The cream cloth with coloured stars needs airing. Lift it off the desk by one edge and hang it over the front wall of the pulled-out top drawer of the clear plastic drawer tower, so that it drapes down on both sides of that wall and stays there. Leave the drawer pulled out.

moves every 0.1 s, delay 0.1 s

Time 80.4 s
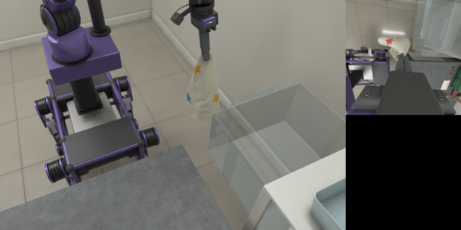C547 R531634434516598493541487409002e440545453

R548511513499501497500
R548511503499500497500
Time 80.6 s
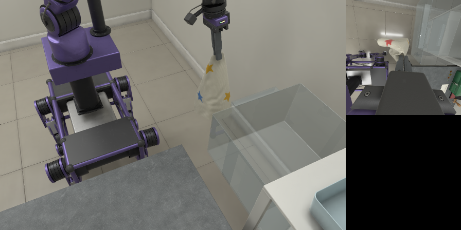C547 R542636438518598492539485409002e449550452

R546510494499500496500
R540507486499500496500
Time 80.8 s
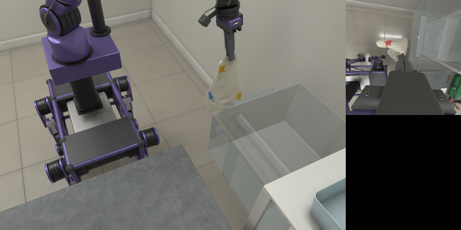C547 R552639437520598491539484409002e456556451

R535505479498500496500
R529503474498500496500
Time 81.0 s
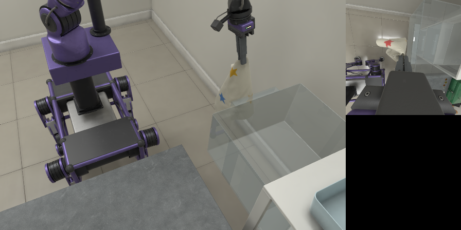C547 R562640432523597490538481410002e462562449

R523502473499500496500
R519501472499500496500
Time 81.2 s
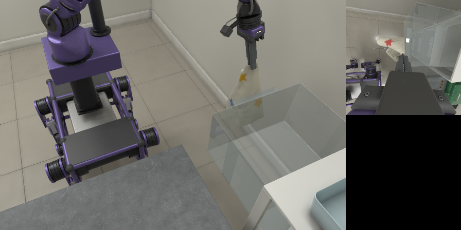C547 R567641428525596489538480410002e465566447

R517501471498500496500
R515502471498500496500
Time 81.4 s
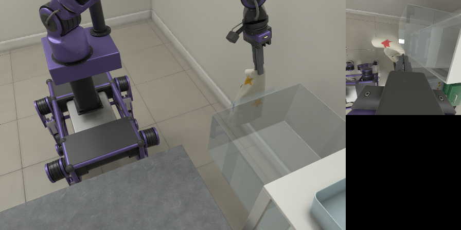C547 R571641420528595488537478410002e467570445

R513504471498500497500
R513509472499500497500
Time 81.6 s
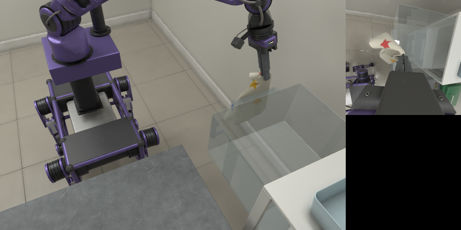C547 R573642415530595487537476410002e469575443

R513513473499500496500
R511517475498500496500
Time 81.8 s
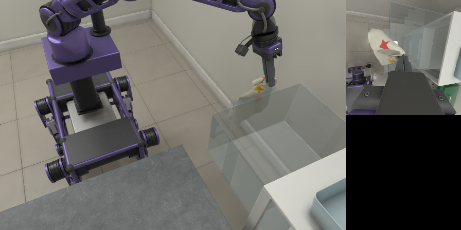C547 R576644409532594487536475410002e471580440

R510521479498500497500
R509526482499500497500
